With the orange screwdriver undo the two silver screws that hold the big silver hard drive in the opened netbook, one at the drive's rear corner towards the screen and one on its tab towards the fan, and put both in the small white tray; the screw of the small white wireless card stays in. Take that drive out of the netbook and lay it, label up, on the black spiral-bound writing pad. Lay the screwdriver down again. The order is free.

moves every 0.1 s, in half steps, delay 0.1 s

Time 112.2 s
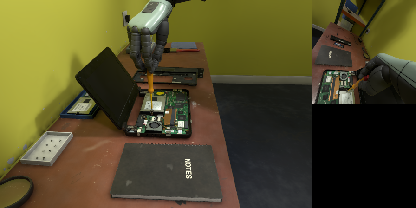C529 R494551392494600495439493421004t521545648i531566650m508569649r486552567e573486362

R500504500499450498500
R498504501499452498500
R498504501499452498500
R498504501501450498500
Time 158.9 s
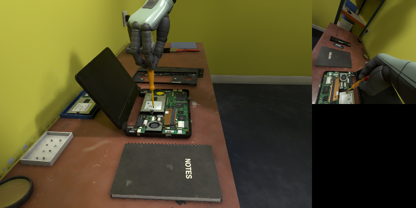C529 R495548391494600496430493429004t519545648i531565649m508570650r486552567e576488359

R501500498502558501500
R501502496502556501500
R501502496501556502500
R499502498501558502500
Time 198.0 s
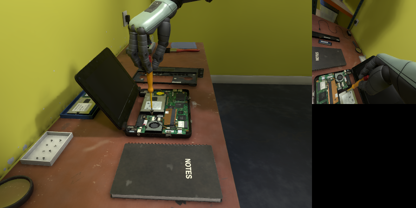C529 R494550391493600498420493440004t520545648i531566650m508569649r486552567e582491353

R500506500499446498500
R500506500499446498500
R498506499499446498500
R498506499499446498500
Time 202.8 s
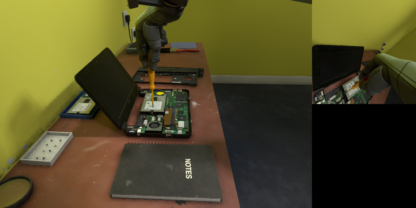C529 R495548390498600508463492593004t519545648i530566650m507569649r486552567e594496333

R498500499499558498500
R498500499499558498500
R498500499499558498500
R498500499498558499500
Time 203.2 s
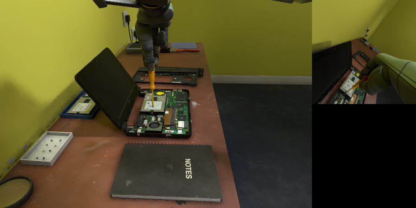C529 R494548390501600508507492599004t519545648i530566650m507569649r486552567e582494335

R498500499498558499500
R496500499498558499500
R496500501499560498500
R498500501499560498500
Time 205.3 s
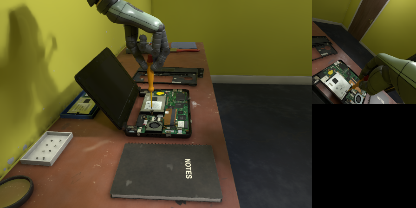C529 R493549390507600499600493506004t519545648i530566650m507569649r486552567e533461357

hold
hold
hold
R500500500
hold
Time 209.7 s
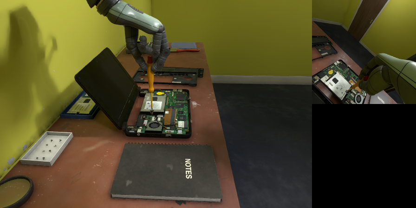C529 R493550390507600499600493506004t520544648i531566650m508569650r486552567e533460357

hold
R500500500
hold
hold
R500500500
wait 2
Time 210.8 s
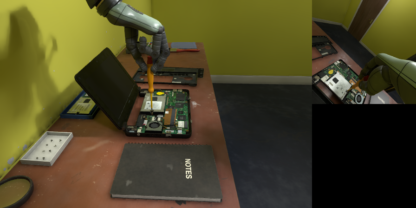C529 R493550390507600499600493506004t520544648i531566650m508569650r486552567e531458357

R502504499t502515495m499491496
Rt502517494i497492497m500490496
hold
Ri498492497
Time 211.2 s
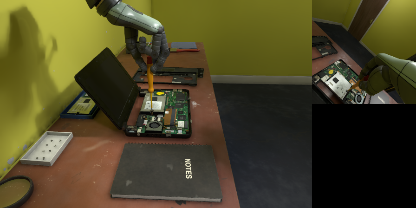C529 R493550390507600499600493506004t520545648i531566650m508569650r486552567e531458357

Rm499491496
R500504500500490500500
R502504499500476500500
R501504498500462500500
R503504495500452500500
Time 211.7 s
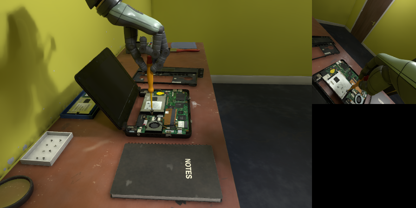C529 R493550391507600500599493514003t520545648i531566650m507569649r486552567e534462355

R503504495500446500500
R503504495500446500500
R503504497502446499500
R503504497502446499500
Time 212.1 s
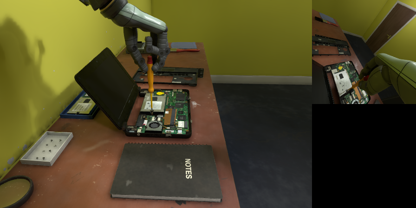C529 R493550390507600501586494550003t521545648i531566650m507568649r486552567e545475347

R503504497500446500500
R503504497500444500500
R503504497502444499500
R503504497502446499500
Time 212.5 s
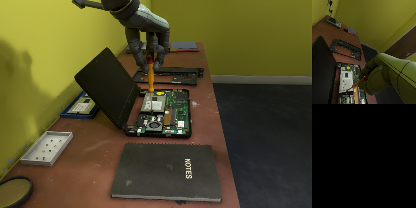C529 R493550390505600504559493580003t521545648i531566650m507568649r486552567e559485340

R504504499500446500500
R504504499501446502500
R506504498501446502500
R506504498500446500500
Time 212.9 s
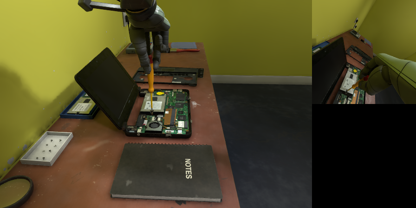C529 R494550390503600506522493597003t521545648i531566650m507568649r486552567e573491337

R504504499500446500500
R504504499500446500500t499516494i497490496
R504504499500446500500
R504504501501446502500
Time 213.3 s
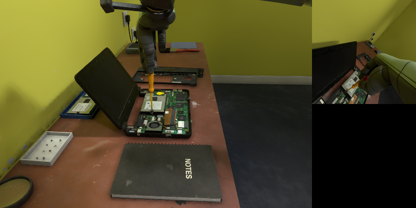C529 R494550390501600507482493598003t521545648i531566650m507568649r486552567e587495334

R506504500501446502500
R506506500500446500500
R504506501498446501500
R502506501498448501500
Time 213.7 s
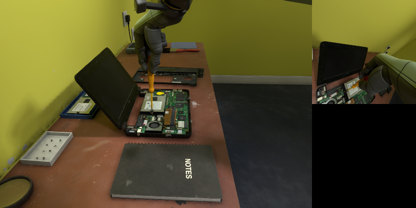C529 R495550390498600507445493583003t521545648i530567650m507568649r486552567e597497333

R504506501500450500500
R504506501500450500500
R504506501498450501500
R502506501498450501500
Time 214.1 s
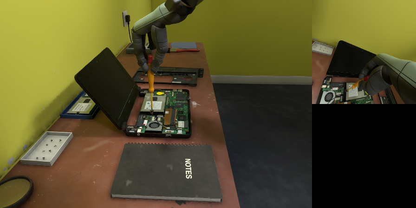C529 R495550390496600506417493556003t521545648i530567650m507568649r486552567e600497332

R502506501500450500500
R502506501500450500500t498516494
R502504501498448499500
R502504501498446499500
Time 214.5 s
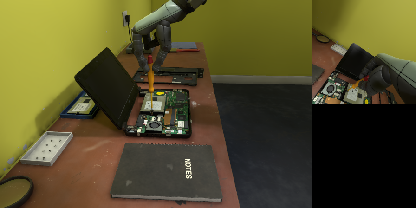C529 R495550390493600504403492522003t521545648i530567650m507568649r486552567e598497335

R501504502498446501500
R501504502498446501500
R501504502499446498500
R501504502499446498500
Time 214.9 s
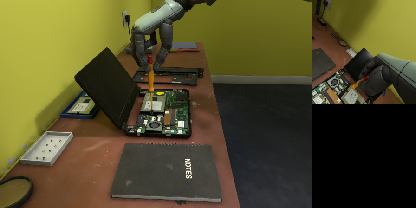C529 R495550391492600501402492482003t520545648i530567650m507568649r486552567e592495343

R501504502499446498500
R501504502498446499500
R499504502498446499500
R499504502499446498500
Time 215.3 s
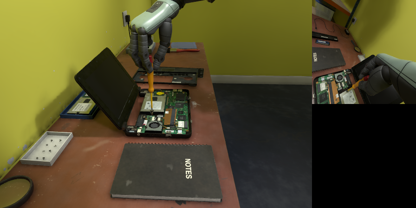C529 R495550391493600498417493444003t520545648i530567650m507568649r486552567e583491353

R498504501499444498500
R498504501499444498500t497516494m501493497
R498504501499446498500
R500504500499446498500
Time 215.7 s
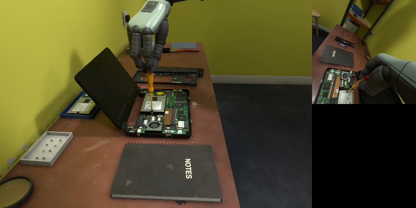C529 R494550391494600496447493416003t520545648i530567650m507568649r486552567e571485363

R500504500499446498500
R500504500499446498500
R498504499499446498500
R498504499501446498500
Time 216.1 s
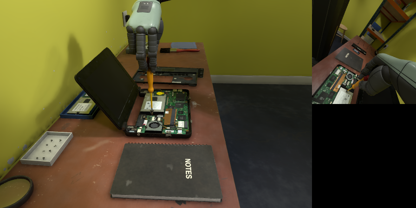C529 R494550392496600494484493402004t520545648i530567650m508568649r486552567e559475371

R499504498501450498500
R499504498499462498500
R502504499499476498500
R502502499501488498500
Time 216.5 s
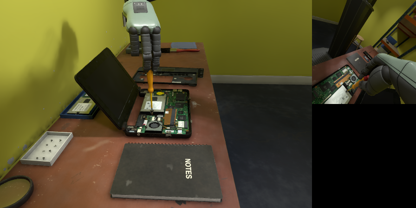C529 R494550391499600493519493402004t520545648i530566650m508569649r486552567e546463376

hold
hold
R500498500500500500500
R500492500
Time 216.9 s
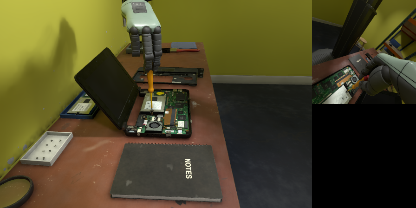C529 R494550391500600493524493403004t520545648i530566650m508569650r486552567e544461376

R501492502500506500500
R502494499500514500500i499492497
R504494499500526500500t500513496i499494498m500492497
R502496499500538500500t500510497i499495498m500493497
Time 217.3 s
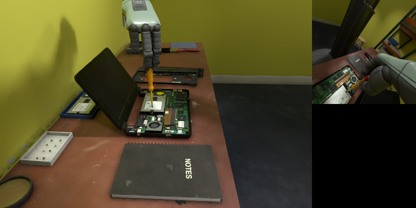C529 R494549391499600493519493402004t517545647i530565649m508570650r486552567e547464375

R502498499500548500500t500511497m500491496
R502500499500554500500t501513496i498494498m500490496
R503502497500558500500t502516495i498494498
R503502497501558502500t502517494i498493497m499489495
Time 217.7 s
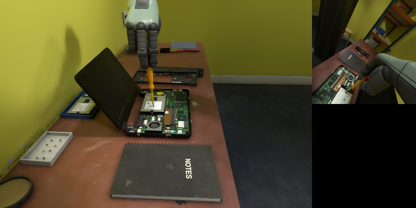C529 R494548391498600494485494401004t517544648i531565649m508570650r486552567e558475371

R502500499501558502500
R502500499499558502500t502516494
R501500498499558502500
R501502498500558500500
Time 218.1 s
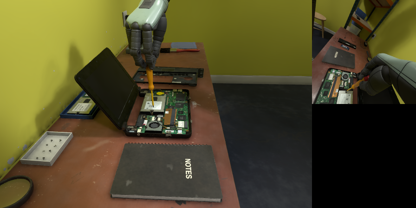C529 R494548391495600495443493418004t518545648i530565649m508570650r486552567e572485363

R501502498500558500500
R501500498501558502500
R501500498502558501500
R501502498502558499500t503516495m500488495
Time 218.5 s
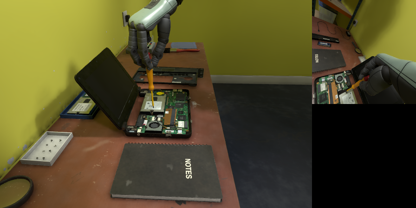C529 R494548391493600498413493451004t518545648i530565649m508570650r486552567e584492352

R501502498500558500500
R499500496501556502500
R499502496502556501500
R499502498502558499500
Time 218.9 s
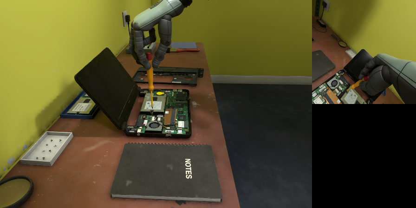C529 R494548391493600500401493493004t518545648i530565649m508570650r486552567e593496341

R499502498502556499500
R499500498502552499500
R500500500502550499500t504517494m499489495
R498502501502548499500
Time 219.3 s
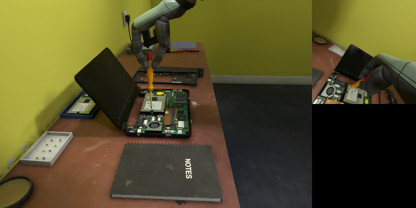C529 R495548390494600503406493535004t518545648i530565649m508570650r486552567e599497334

R498502499502548499500
R499500498502548499500
R499500498502548499500
R498500499500550500500
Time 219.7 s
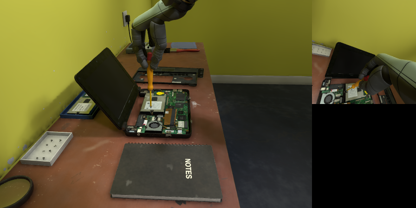C529 R494548390496600506425493566004t520545648i531566649m507569650r486552567e600497332

R498500499500554500500
R496500499500556500500
R498502499499558498500
R498500501499558498500
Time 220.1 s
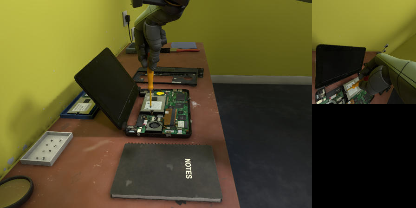C529 R494548390498600507458493590004t520545648i531566649m507569650r486552567e594496333

R496500501499558498500
R496500499499558498500
R498500501499558498500
R498500501499558498500
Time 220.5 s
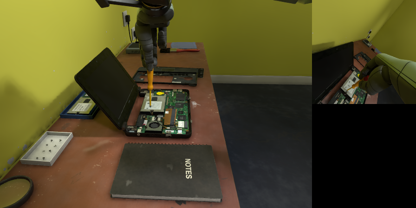C529 R494548390501600507501493600004t520545648i531566649m507569650r486552567e581494335

R498500501499558498500
R498500501498560499500
R498500501498560499500
R498498501497558497500
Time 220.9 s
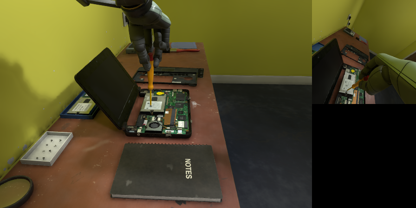C529 R494548390503600506544493589004t520545648i531566649m507569650r486552567e566488338

R500498500498558499500
R501500502498558499500
R501500502498558499500
R499498502498558499500
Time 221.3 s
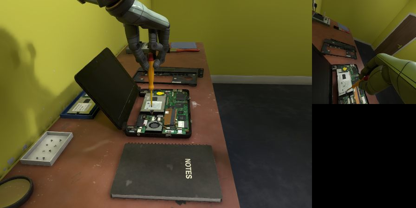C529 R494549390506600504579493561004t520545648i531566649m507569650r486552567e551479344

R499498502498558501500
R501498502498552501500
R501500502498544501500
R501502502498532501500
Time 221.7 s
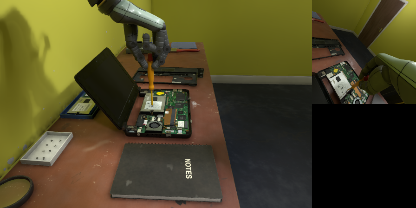C529 R493548391507600501597493523004t520545648i531566649m507569650r486552567e538468352

R500502500498520501500
R500502500498510501500
R500500500t501512496i498494498m500491496
Rt501511497m500492496
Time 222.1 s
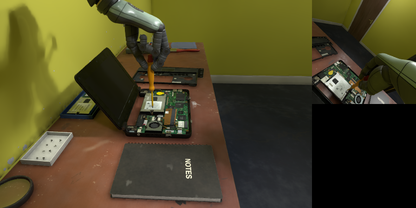C529 R493549391507600499600493506004t520545648i531566649m507569650r486552567e533461357

Ri499495498
Ri499494498
hold
hold
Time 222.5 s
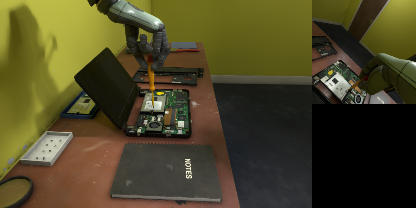C529 R493549391507600499600493506004t520544648i531566650m507569650r486552567e533461357

R496502499
R491504498
Rt500512496
R498500499t500513495i498493498
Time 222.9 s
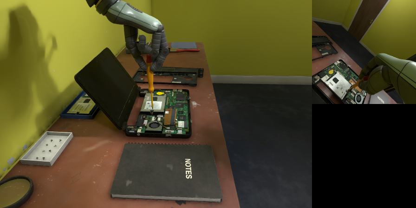C529 R492550390507600499600494506004t520545648i531566650m507569650r486552567e531458357

hold
hold
hold
R503500503
